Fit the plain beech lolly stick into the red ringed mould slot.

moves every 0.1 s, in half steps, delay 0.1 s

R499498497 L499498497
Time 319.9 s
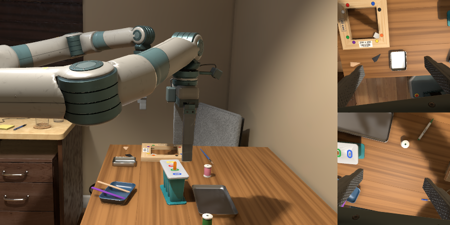C512 R508577480500600500514500401128e462528410 L472571602500600500514500401128e397515640

hold
R497494497
R496488499e500492504 Le505496498
R496482499e500484504 L496498499e504492500
R498476499e500478504 Le504488500
R499472497e500474504 Le504486500
R499466497e500470504 Le504484500
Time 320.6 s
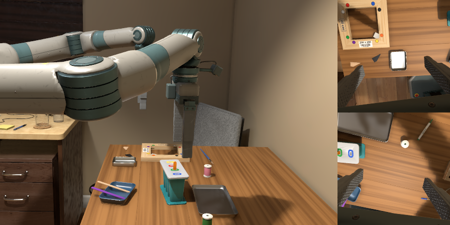C512 R508574480500600500514500401128e462525410 L472571602500600500514500401128e397514640

R499460497e500466504 L499500497e506482500
R497456497e502462505 Le506478500
R496454499e500458504 Le506474500
R496450499e500454504 Le504472500
R499448497e502454507 Le504476500
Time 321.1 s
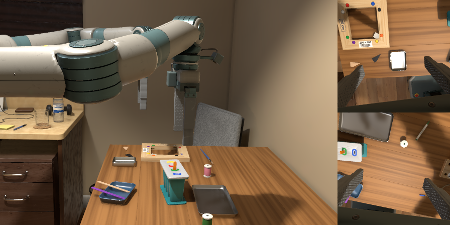C512 R508566480500600500514500401128e462517410 L472571602499600500514500401128e397509641

R499444497e502452507 Le506478500
R499442497e502450505 Le506476500
R497442497e500446504 Le507470498
R497444497e500448504 Le507472498
R497444497e500448504 Le507472498
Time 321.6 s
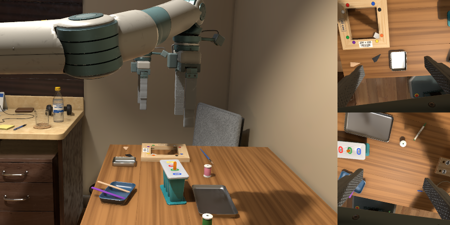C512 R508554480500600500514500401128e462506410 L472571602499600500514500401128e397503642

R496444499e502448505 Le507470498
R498446499e502448505 Le508468497
R498448499e502450505 Le508468497
R499450497e500450504 L497496497e508468497
R497454497e500454504 Le510470497
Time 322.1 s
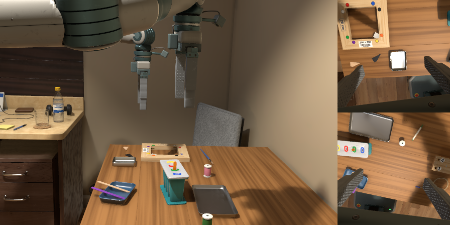C512 R508543480500600500514500401128e462494410 L472571602499600500514500401128e397496642

R497458497e500460504 Le510476497
R497462497e500466504 Le510480497
R497468497e500472504 Le508484497
R499474497e500476504 Le508488495
R499478497e500482504 L499496497e508492497
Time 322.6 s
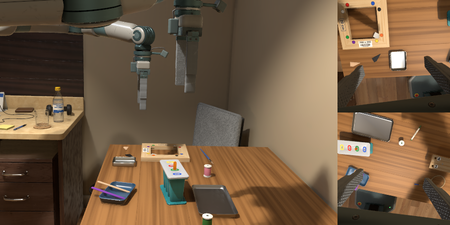C512 R508534479500600500514500401128e462486410 L472571602500600500514500401128e397491642

R498484499e502488507 L499494497e506494496
R496490499
hold
hold
hold
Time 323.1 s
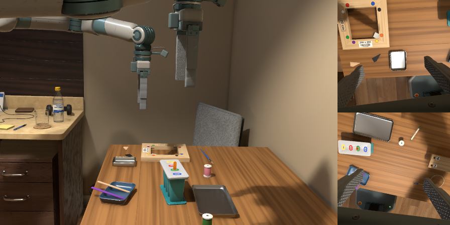C512 R508532480500600500514500401128e462483410 L472571602500600500514500401128e398489642

R498498495 L488508480501502492460
R499498491e500488500 L478522462502504484460
R499498485e495482490 L464540437502508473460
R499496480e494478487 L456550419499510463460
R499496474 L450556408499512459460
